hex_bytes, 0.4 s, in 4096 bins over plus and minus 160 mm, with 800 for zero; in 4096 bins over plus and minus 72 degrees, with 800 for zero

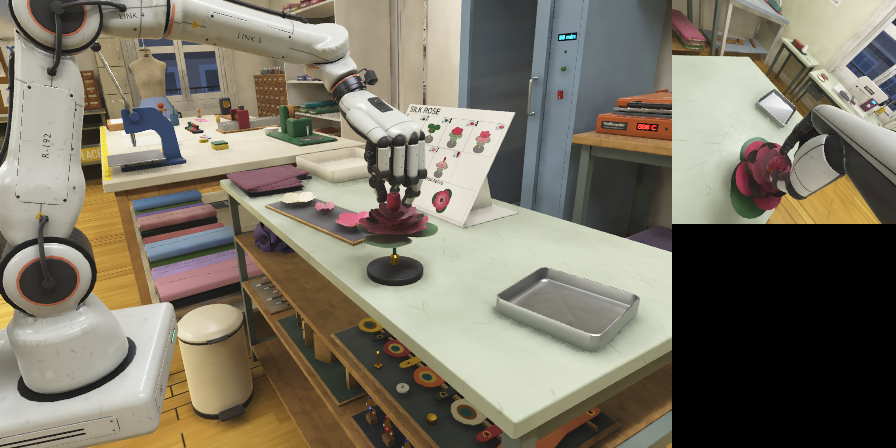R 95 234 787, 0 100 2, 74 1 -67, 17, tips 21 39 177, 22 94 178, 9 62 105, -14 57 94, -30 56 85. Base. Camera 398, -2 34 94, 100 6 0

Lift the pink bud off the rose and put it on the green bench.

7FC7F28038027FCB82EA77FE8138018027C7801800800800800800800800800800800800800
